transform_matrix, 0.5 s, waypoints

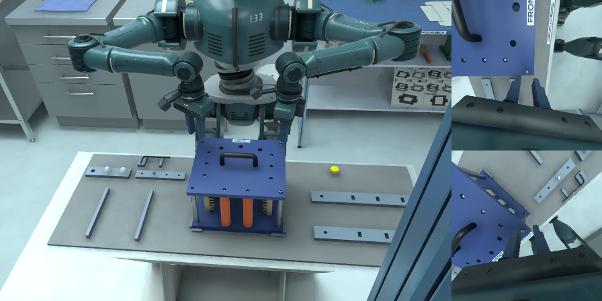R 385 -95 198, 1 1 -100, -56 -83 -1, 26. L 386 155 202, 0 0 -100, -97 24 0, 23. Base. Camera 1233 100 901, -74 -10 -67, -10 99 -4
right matrix: 0.829 -0.559 0.010 0.385 -0.559 -0.829 0.008 -0.095 0.004 -0.012 -1.000 0.198; gripper: 0.026
left matrix: -0.241 -0.970 -0.001 0.386 -0.970 0.241 0.005 0.155 -0.004 0.002 -1.000 0.202; gripper: 0.023
base: 0.000 0.000 0.000

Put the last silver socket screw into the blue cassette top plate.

right matrix: 0.991 -0.131 -0.001 0.387 -0.131 -0.991 0.000 -0.216 -0.001 0.001 -1.000 0.118
left matrix: -0.231 -0.973 -0.004 0.385 -0.973 0.231 -0.001 0.145 0.002 0.003 -1.000 0.180
